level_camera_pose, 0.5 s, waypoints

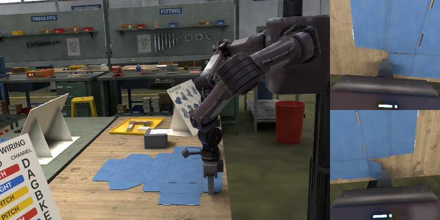R 192 512 1498, 1 100 1, 13 -1 99, 0. L 139 561 1100, 0 100 -1, 13 1 99, 0. Base. Camera 575, -1 23 97, 100 5 0
R548628625501600501513499599000 L535640525500600499513501599000 B500500500

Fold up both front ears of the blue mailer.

R545629606500600500513500599000 L535640526500600500514500599000
